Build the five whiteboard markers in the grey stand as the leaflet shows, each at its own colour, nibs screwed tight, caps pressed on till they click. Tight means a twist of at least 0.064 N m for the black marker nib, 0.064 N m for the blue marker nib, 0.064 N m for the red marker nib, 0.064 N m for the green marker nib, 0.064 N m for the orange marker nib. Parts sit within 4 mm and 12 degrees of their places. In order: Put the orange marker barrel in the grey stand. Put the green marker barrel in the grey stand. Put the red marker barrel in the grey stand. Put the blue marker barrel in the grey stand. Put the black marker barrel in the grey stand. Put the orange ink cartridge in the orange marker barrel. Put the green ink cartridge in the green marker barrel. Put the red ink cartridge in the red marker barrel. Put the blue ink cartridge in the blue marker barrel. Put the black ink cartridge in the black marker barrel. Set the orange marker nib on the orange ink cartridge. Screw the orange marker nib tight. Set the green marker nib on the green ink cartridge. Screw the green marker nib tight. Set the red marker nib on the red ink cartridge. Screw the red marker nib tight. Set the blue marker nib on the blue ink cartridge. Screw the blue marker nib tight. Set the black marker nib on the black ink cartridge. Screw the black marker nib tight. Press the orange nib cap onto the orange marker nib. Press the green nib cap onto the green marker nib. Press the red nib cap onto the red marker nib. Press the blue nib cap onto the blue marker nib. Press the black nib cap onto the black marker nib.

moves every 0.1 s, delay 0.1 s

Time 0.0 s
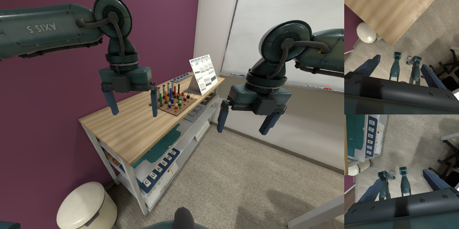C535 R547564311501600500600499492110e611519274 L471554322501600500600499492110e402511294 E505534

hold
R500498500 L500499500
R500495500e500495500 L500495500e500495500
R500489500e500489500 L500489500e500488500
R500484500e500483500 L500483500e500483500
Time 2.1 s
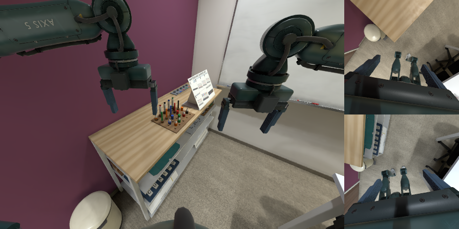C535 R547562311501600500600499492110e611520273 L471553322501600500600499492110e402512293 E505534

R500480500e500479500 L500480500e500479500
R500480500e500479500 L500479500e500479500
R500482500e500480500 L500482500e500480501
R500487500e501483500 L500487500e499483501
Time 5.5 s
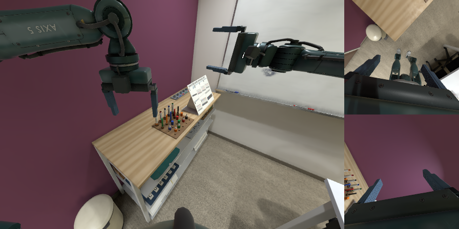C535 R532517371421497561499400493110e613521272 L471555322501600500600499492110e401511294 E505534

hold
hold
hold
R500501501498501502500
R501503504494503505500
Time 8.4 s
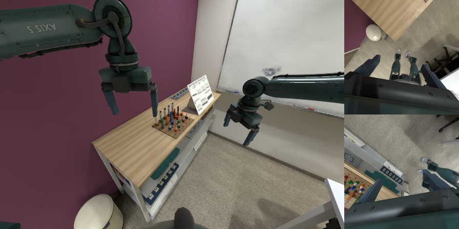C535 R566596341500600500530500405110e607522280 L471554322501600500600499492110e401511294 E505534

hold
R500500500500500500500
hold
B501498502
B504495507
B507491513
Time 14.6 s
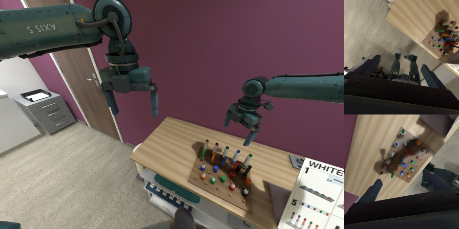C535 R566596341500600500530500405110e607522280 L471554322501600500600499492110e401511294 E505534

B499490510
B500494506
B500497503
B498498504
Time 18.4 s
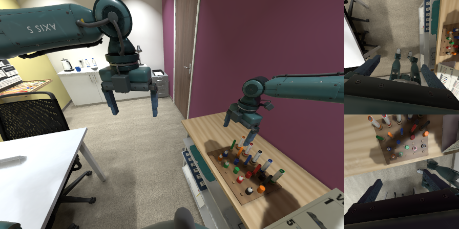C535 R566596341500600500530500405110e608522280 L471554322501600500600499492110e402511294 E505534

B500473500
B500472500
B500475500
B500482500
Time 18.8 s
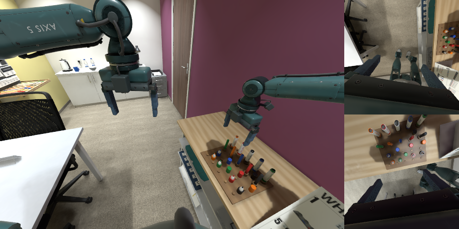C535 R566596341500600500530500405110e607522280 L471554322501600500600499492110e401511294 E505534

B500491500
hold
hold
hold
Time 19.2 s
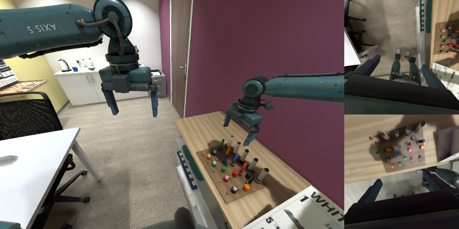C535 R566596341500600500530500405110e607522280 L471554322500600500600500492110e401511294 E505534

hold
hold
hold
hold
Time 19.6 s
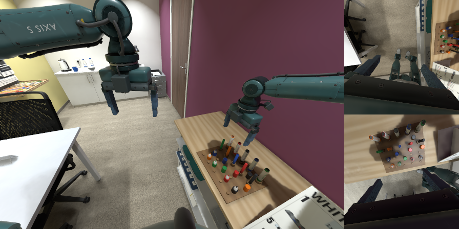C535 R566596341500600500530500405110e607522280 L471554322501600500600499492110e401511294 E505534

E491500
E468501
E435502
E402503
E377503
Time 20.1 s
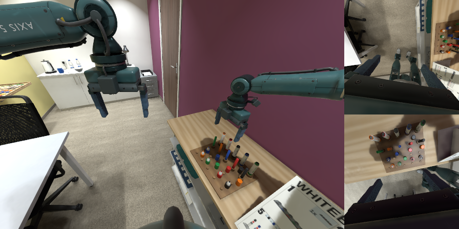C535 R553596348500600500541500409110e601522292 L460554318501600500600499504110e395511282 E498535

E364503
E366503
E381503
E409503
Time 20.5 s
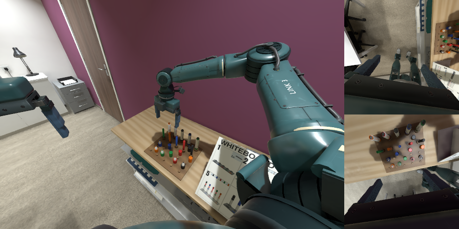C536 R492596360500600500578500438110e560522332 L423554291501600500587499549110e381511229 E471535

E445502
hold
hold
hold
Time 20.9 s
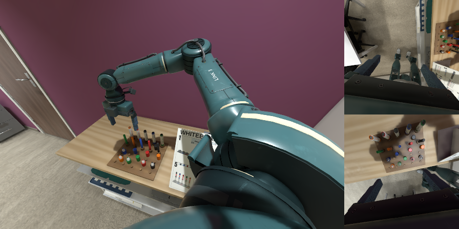C536 R444595348500600500596500471110e517522348 L405554259501600500563499578110e389511186 E449536

hold
hold
hold
R499497504501498500496
R496495511502494500480
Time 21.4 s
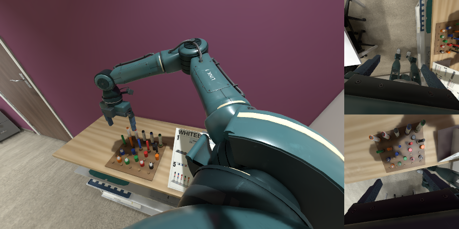C536 R441595347500600500596500473110e515522348 L404554257501600500561499579110e390511184 E448536

R492503523503487499500
R488515535505481499474
R485522541506478500500
R485525543507477500476
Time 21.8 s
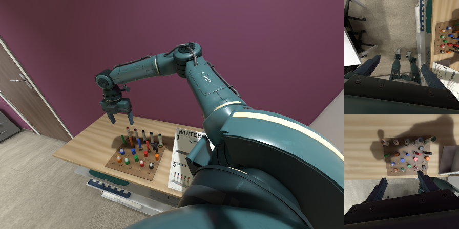C536 R437598359500600506600500495077e511524348 L404554257501600500561499579110e390511184 E448536

R485527542507477501500e481518499
R484528541507478501479
R485530539507479502500
R486533536506480502488
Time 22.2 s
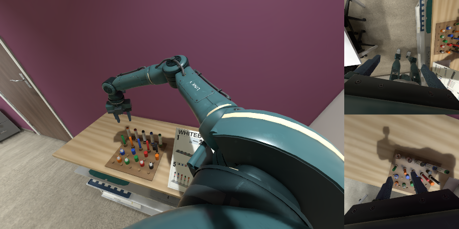C536 R431608375497599513597500524049e503533348 L404554257501600500561499579110e390511184 E448536

R489537529505484502500
R491539521504488502500
R495532512
R498521505501498501500
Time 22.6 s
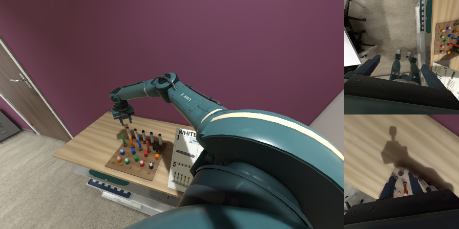C536 R426626388491598518588499548037e496546346 L404554257501600500561499579110e390511184 E448536

R500510501
hold
R499500500
hold
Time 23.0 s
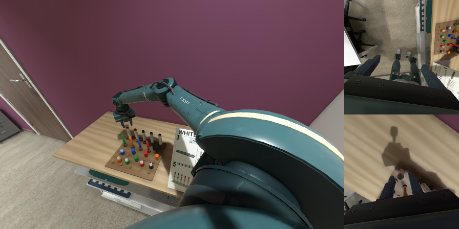C536 R426630388490598518587500549037e495550346 L404554257501600500561499579110e390511184 E448536

hold
hold
R498506499
R496512499
R497520499e490510494
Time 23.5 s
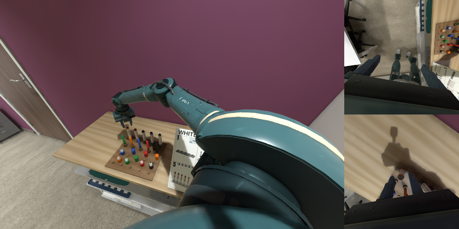C536 R425631388490598518587500549037e494551345 L404554257501600500561499579110e390511184 E448536

R499525500
R500522501
R500516500
R500508500
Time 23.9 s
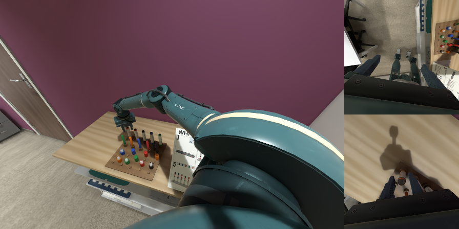C536 R425640388490598518587500549037e490557343 L404554257501600500561499579110e390511184 E448536

hold
hold
R500500500500500500478
hold
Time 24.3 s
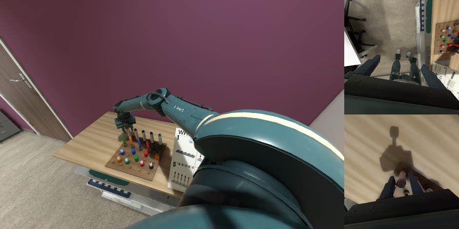C536 R425642388490598518587500549037e490558342 L404554257501600500561499579110e390511184 E448536

hold
hold
hold
hold
R500500500500500500495
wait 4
R500491500500500500504
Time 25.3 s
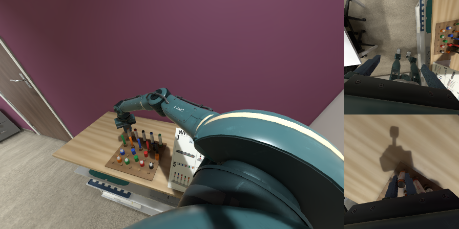C536 R425642388490598518587500549019e490558342 L404554257501600500561499579110e390511184 E448536

R502481502
R514474511500502500500
R528475520500505500500
R544483527499508500500
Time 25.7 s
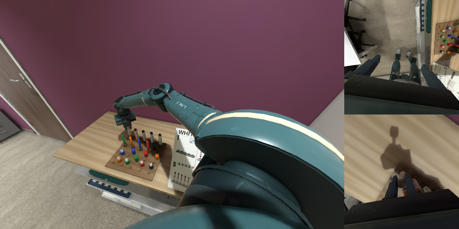C536 R427635390490598519588500548019e493554345 L404554257501600500561499579110e390511184 E448536

R555493526499509500500e543485516
R562498518500510500500e553487515
R565498508500510500500e560491513
R566498501500510500500
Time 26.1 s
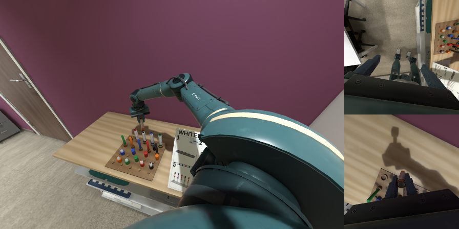C536 R449631400492598520593500536019e512547352 L404554257501600500561499579110e390511184 E448536

R565498496499510500500
R566499493499509499500e563501496
R566499493499509499500e562503490
R566499492500509500500e558503486
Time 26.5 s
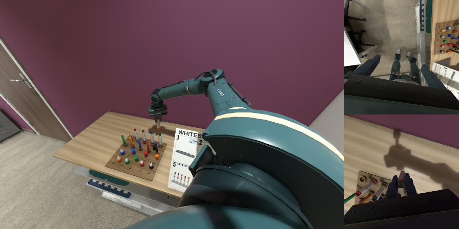C536 R474630399495598520597501523019e540545353 L404554257501600500561499579110e390511184 E448536

R565499491500510500500
R565499491499510499500
R566499491499509499500
R566499491500509500500
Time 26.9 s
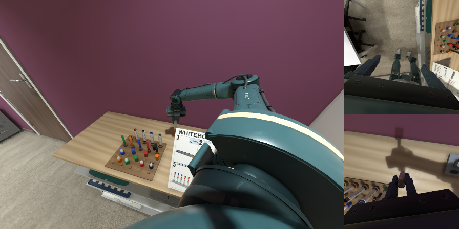C536 R506629395498598521600500507019e566547345 L404554257501600500561499579110e390511184 E448536

R566498490500509500500
R565498490500509499500e539511463
R565499491500510499500e534512462
R565499491499510500500e530511461
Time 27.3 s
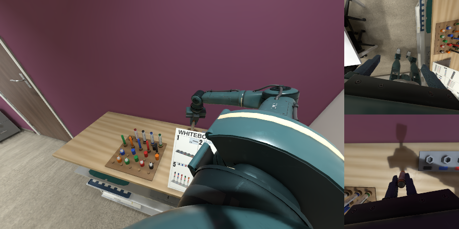C536 R535628391501598521600500494019e586552329 L404554257501600500561499579110e390511184 E448536

R565499491499509500500e526508461
R566499490500509499500e521505464
R565498491500509499500e517503467
R565498491500510500500e514503469
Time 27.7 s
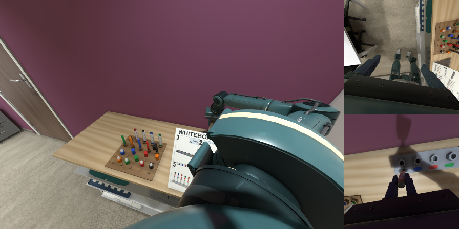C536 R560627388503598520598500482019e597556312 L404554257501600500561499579110e390511184 E448536

R565499491500510500500e511502473
R565499491500509500500e508501478
R565498491500509500500e506500481
R565498490500510499500e504502486
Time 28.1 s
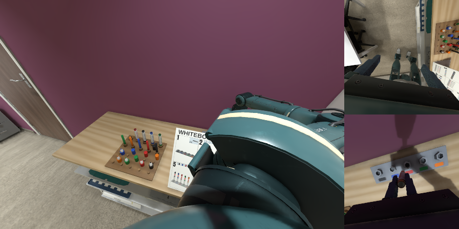C536 R592626384507598519594500466019e602557301 L404554257501600500561499579110e390511184 E448536

R565499490500510499500
R562502491500509500500
R557506492500508499500
R538511495501505499500
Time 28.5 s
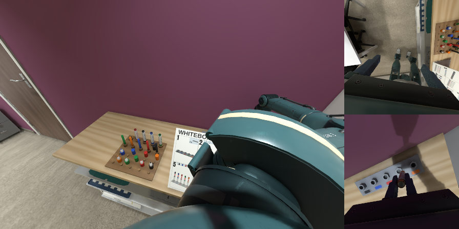C536 R620626379509598518588501453019e603558297 L404554257501600500561499579110e390511184 E448536

R517513498
R505509500500501499500
hold
R499501500
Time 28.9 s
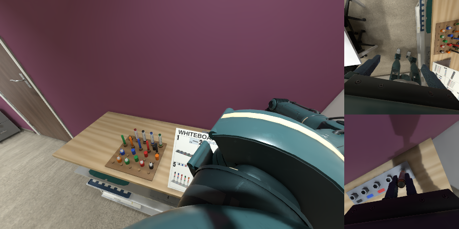C536 R631631378511598518586500449019e602560298 L404554257501600500561499579110e390511184 E448536

hold
hold
hold
R498504500
R496509499
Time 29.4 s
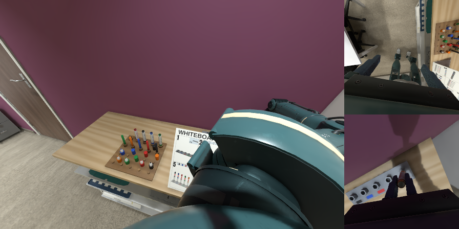C536 R631631378511598518586500448019e602560298 L404554257501600500561499579110e390511184 E448536

R497511499
R498511499
R499511500
R500512500
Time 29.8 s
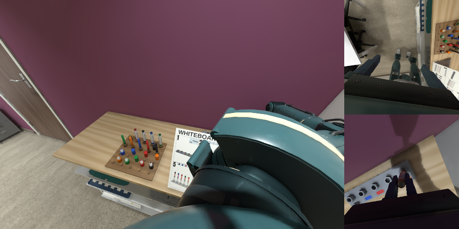C536 R630635378511598518586500448019e602562298 L404554257501600500561499579110e390511184 E448536

R500512500
R500510500
R499506500
hold
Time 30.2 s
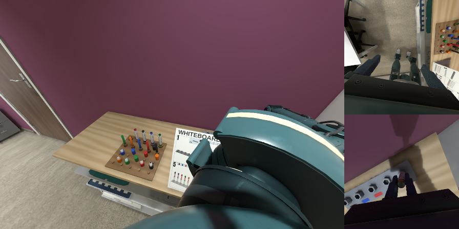C536 R630640378511598518586500448019e601565299 L404554257501600500561499579110e390511184 E448536

hold
R500502500
R500502500500500501517
hold
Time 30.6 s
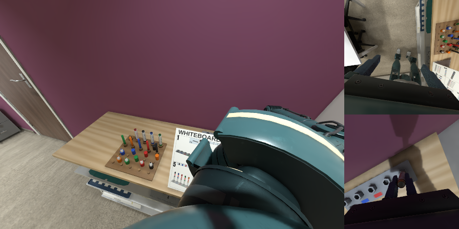C536 R630640378511598518586500449019e601565299 L404554257501600500561499579110e390511184 E448536

hold
hold
R500498499
R500491500
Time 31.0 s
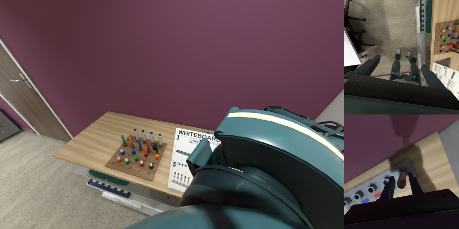C536 R629641378511598518586500449036e601565299 L404554257501600500561499579110e390511184 E448536

R500482500
R499466500
R497452499
R487446499499500500500
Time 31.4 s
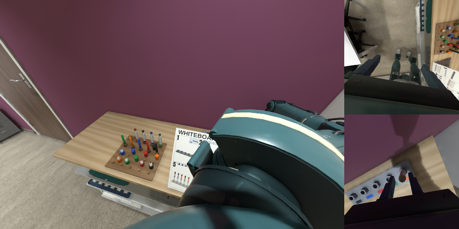C536 R629629378511598518586500449036e602561297 L404554257501600500561499579110e390511184 E448536

R475449500499500501500
R459462500498500501500e503485494
R446477498498500501500e502491495
R439491498498500502500e500496501
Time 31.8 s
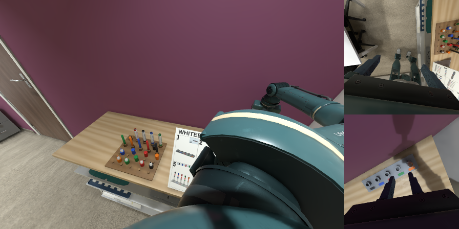C536 R619611377510598517586500448036e605551294 L404553257501600500561499579110e390511184 E448536

R437499498497500502500e498498507
R437504499497500502500e497499512
R437505498497500502500e496501515
R437504498
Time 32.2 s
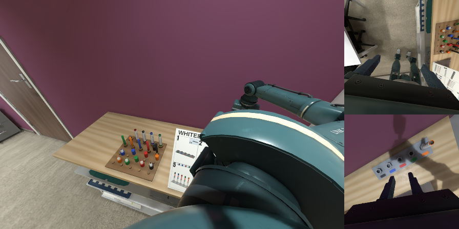C536 R589611376508599513586500448036e604550296 L404554257501600500561499579110e390511184 E448536

R437504498498500502500
R437505498497500502500
R437504498497500502500
R438504498498500502500e483501534
